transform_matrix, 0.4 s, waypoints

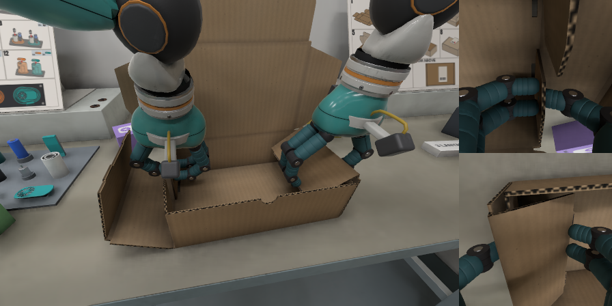R 446 -141 47, 11 12 -99, -20 97 9, 57, tips 0 -34 137, 12 40 141, -12 40 142. L 459 93 39, 30 14 -94, -18 98 9, 0, tips 0 12 129, 12 -4 130, -12 -3 129. Base. Head 0 33. Camera 196 0 253, 84 0 -55, 0 -100 0
right matrix: -0.973 -0.203 0.113 0.446 -0.190 0.975 0.117 -0.141 -0.133 0.092 -0.987 0.047; gripper: 0.057; thumb: 0.000 -0.034 0.137; index: 0.012 0.040 0.141; middle: -0.012 0.040 0.142
left matrix: -0.935 -0.184 0.302 0.459 -0.146 0.979 0.144 0.093 -0.323 0.091 -0.942 0.039; gripper: 0.000; thumb: 0.000 0.012 0.129; index: 0.012 -0.004 0.130; middle: -0.012 -0.003 0.129
base: 0.000 0.000 0.000
head: 0.000 0.579

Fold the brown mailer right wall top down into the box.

right matrix: -0.982 -0.188 0.009 0.447 -0.188 0.981 0.039 -0.147 -0.016 0.036 -0.999 0.055; gripper: 0.042; index: 0.012 0.036 0.142; middle: -0.012 0.036 0.142
left matrix: -0.938 -0.183 0.295 0.458 -0.143 0.978 0.152 0.093 -0.316 0.100 -0.943 0.031; thumb: 0.000 -0.006 0.118; index: 0.012 0.010 0.121; middle: -0.012 0.010 0.121
